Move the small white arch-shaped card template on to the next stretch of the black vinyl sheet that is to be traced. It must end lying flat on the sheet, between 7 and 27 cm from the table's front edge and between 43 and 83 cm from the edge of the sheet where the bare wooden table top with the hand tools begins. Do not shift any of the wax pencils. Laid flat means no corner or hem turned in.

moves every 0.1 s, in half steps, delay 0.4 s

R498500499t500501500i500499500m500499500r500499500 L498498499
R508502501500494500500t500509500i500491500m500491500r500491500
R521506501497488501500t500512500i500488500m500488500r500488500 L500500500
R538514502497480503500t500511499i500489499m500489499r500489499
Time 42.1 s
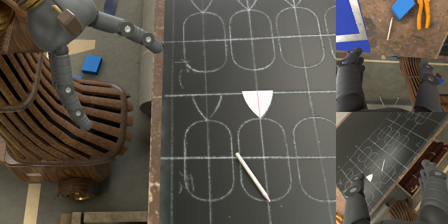C561 R471635340554575461428515432126t500425645i523574647m500574647r477574647e373615314 L497683540500600500498500400126t500576645i523426647m500426647r477426647e424585563

R555522502495470502500t500508499i500490499m500490499r500490499
R564528505495464502500t500507500i500489500m500489500r500489500
R567532508495464502500t500506500i500488500m500488500r500488500
R568536513494464500500t500507500i500488500m500488500r500488500
R568538517494464500500t500507499i500488500m500488500r500488500e594606473
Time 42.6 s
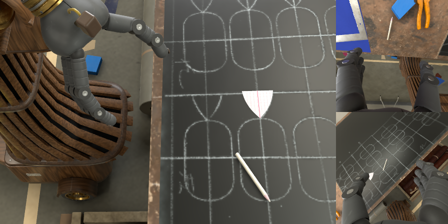C561 R479638341558575468440512421103t500438645i523559647m500559647r477559647e383623307 L497683540500600500498500400126t500576645i523426647m500426647r477426647e424585563

R572546519496464499500t500508499i500488500m500488500r500488500e564566490
R573552521496464499500t500509500i500488500m500488500r500488500e535540498
R564554524495466496500t500510500i500488500m500488500r500488500e547560501
R557552526495470496500t500511500i500495500m500495500r500495500e562600504
R557556526497472497500t500511500i500495500m500495500r500495500e573620517
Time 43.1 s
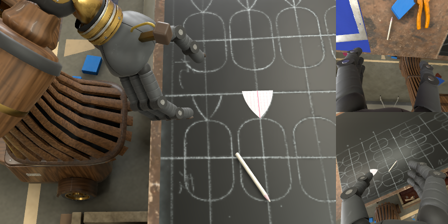C561 R499650345565574486471508405076t500447645i523541647m500541647r477541647e405645300 L497683540500600500498500400126t500576645i523426647m500426647r477426647e424585563

R561566532497472497500t500512500i500496500m500496500r500496500
R560574540498472495500t500512500
R554578544498472495500t500504500i500497500m500497500r500497500 L499500502
R547580546498474495500t500513497i500492498m500492498r500492498
R541582550497478497500t500503500i500499500m500499500r500499500
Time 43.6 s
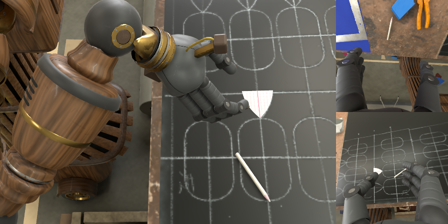C561 R516666353569573504501505400050t500462645i523530647m500530647r477530647e423673304 L497683540500600500498500400126t500576645i523426647m500426647r477426647e424585563

R538584553499478497500t500512497i500496499m500496499r500496499
R532584557499480497500t500499501i500504501m500504501r500504501
R525584559499482497500
R519582563498482499500
R514582565498482499500
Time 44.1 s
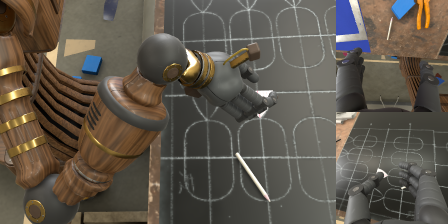C561 R529689366568570520525502403034t500473644i523524646m500524646r477524646e434705323 L497683540500600500498500400126t500576645i523426647m500426647r477426647e424585563

R508580569498484499500
R503574570497486501500t500499500
R501558560497488501500
R499540542499490502500
R499520521
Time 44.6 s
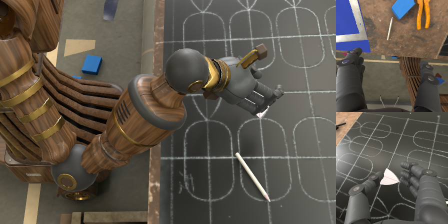C561 R534712384565570530541501409038t500472645i523528647m500528647r477528647e434728350 L497683540500600500498500400126t500576645i523426647m500426647r477426647e424585563

R498506506
hold
hold
hold
hold
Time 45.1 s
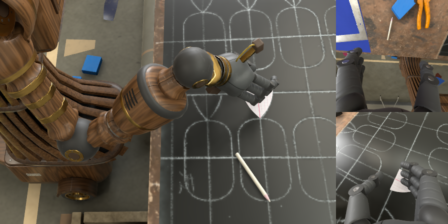C561 R534722394562571534548500412039t500471645i523528647m500528647r477528647e432735365 L497683540500600500498500400126t500576645i523426647m500426647r477426647e424585563

R496496500 L496498499
L498498499
L503500499
R501500498 L504500500
hold
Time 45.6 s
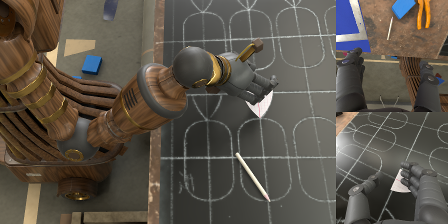C561 R533722395562571534548500412039t500471645i523528647m500528647r477528647e432735366 L496683540500600500499500400126t500576645i523426647m500426647r477426647e424585563

hold
R497502501
R499506502
R499510502
R500510500
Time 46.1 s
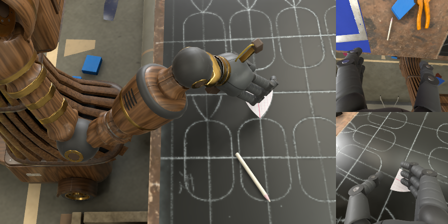C561 R534722394562571534548501412039t500471645i523528647m500528647r477528647e432735365 L497683540500600500498500400126t500576645i523426647m500426647r477426647e424584563

R500510500
R500510500
R500510500
R500510500
R498512499
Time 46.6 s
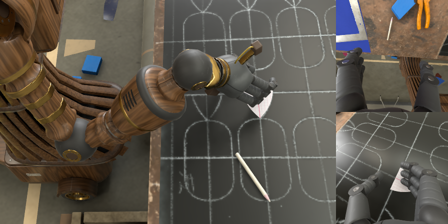C561 R533724394561571534548501412039t500471645i523528647m500528647r477528647e431735366 L497683540500600500498500400126t500576645i523426647m500426647r477426647e424585563

R498512499
R500510500
R500498500
hold
hold
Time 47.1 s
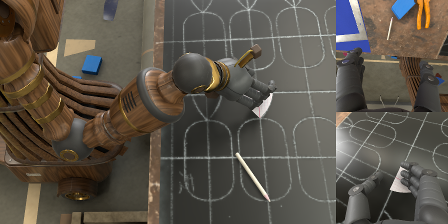C561 R533727394562571534548500412039t500471645i523528647m500528647r477528646e429736366 L497683540500600500498500400126t500576645i523426647m500426647r477426647e424585563

hold
hold
hold
R491502495500502500500
R473506486498508499500
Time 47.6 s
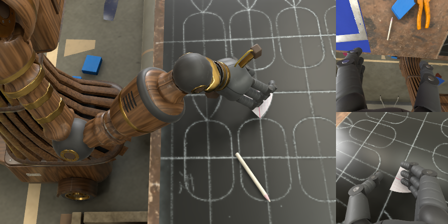C561 R533727394561571534548500412039t500471645i523528647m500528647r477528647e429736366 L497683540500600500498500400126t500576645i523426647m500426647r477426647e424585563

R450508473497514503500
R433508464498522506500
R424508458500526506500
R423508456500528506500
R426508448500530506500
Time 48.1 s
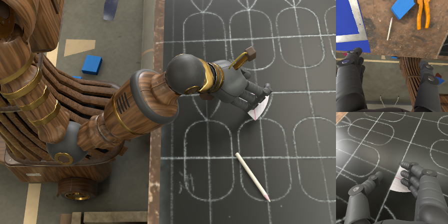C561 R528727391563572529543499410039t500471645i523528647m500528647r477527646e423736362 L497683540500600500498500400126t500576645i523426647m500426647r477426647e424585563

R431506440502532507500r500502501
R445506430502536507500r500503501
R461506421500538504500r500504502
R483506414499536502500r500506502
R506506412500534500500r500508502
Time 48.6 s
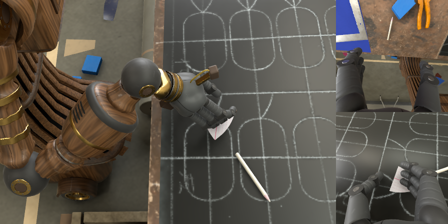C561 R508727377566574511517499401039t500471645i523528647m500528647r477525646e403726337 L497683541500600500498500400126t500576645i523426647m500426647r477426647e424585564

R523506412501532498500r500509502
R535506413501530496500r500511503
R539506425500524496500r500511503
R533506442499518497500r500512503
R522506464501512498500r500512503
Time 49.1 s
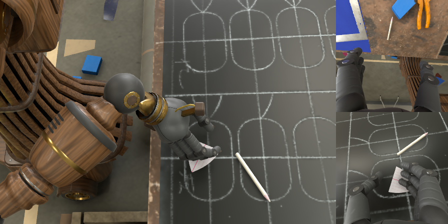C561 R506727355566575489485499401039t500471645i523528647m500528647r477523645e400693309 L497683541500600500498500400126t500576645i523426647m500426647r477426647e424585564

R511506483r500512503
Rr500512503
hold
Rr500511502
R501492498500502500500t500492500i500508500m500508500r500520501
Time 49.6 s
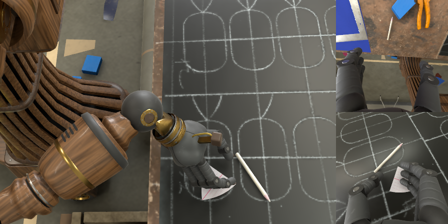C561 R512727343565573480471500404039t500471645i523528647m500528647r477526646e402693309 L497683540500600500498500400126t500576645i523426647m500426647r477426647e424585563

R501476496500506500500t500483500i500517500m500517500r500531499
R498450499500512500500t500476500i500523500m500523500r500526497
R493422502500516500500t500473500i500526500m500526500r500519498
R489408502500518500500t500471500i500522500m500522500r500516500
R482406502500518500500t500478500i500519500m500519500r500511501
R483418500500516500500t500486500r500507501
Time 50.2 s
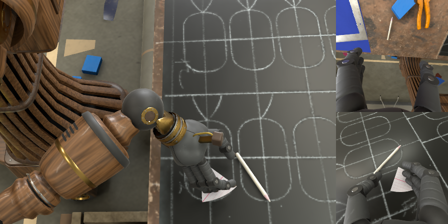C561 R512723342564573477467499405059t500461645i523539647m500539647r477550647e405692309 L497683540500600500498500400126t500576645i523426647m500426647r477426647e424585563

R485438499500512500500i500510499m500510499r500505500
R489462500t500495499
R494484500498502499500t500496499
hold
R500500500
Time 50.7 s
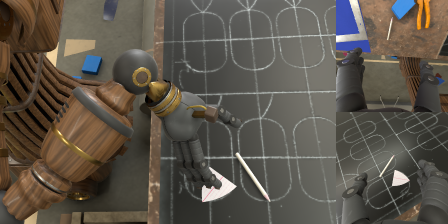C561 R509700342560573468453500412123t500429646i523569647m500569647r477571647e415688308 L497683540500600500498500400126t500576645i523426647m500426647r477426647e424585563

hold
hold
hold
R500500500
R503500499
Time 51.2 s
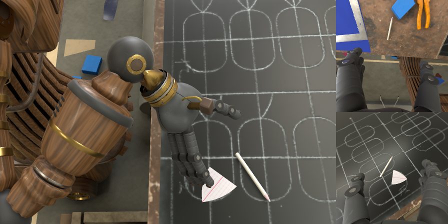C561 R508697342560573467452499412126t500424645i523574646m500574646r477574646e415688308 L497683540500600500498500400126t500576645i523426647m500426647r477426647e424585563

hold
hold
hold
hold
hold
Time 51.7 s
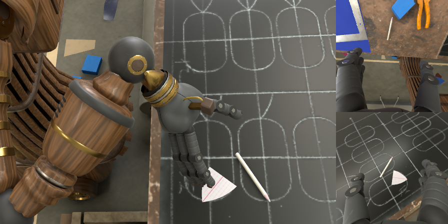C561 R508697342560573467452499413126t500424645i523574646m500574646r477574646e416689308 L497683540500600500498500400126t500576645i523426647m500426647r477426647e424585563

hold
hold
hold
hold
hold
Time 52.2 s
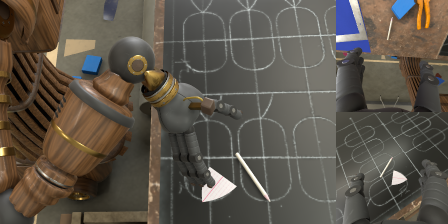C561 R508697342560573467452499412126t500424645i523574646m500574646r477574646e416689308 L497683540500600500498500400126t500576645i523426647m500426647r477426647e424585563

hold
hold
hold
hold
hold
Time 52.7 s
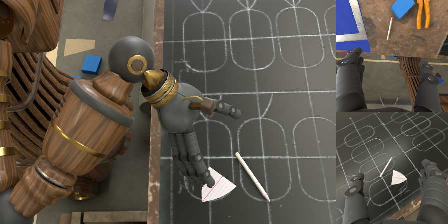C561 R508697342560573467452499412126t500424645i523574646m500574646r477574646e416689308 L497683540500600500498500400126t500576645i523426647m500426647r477426647e424585563

done
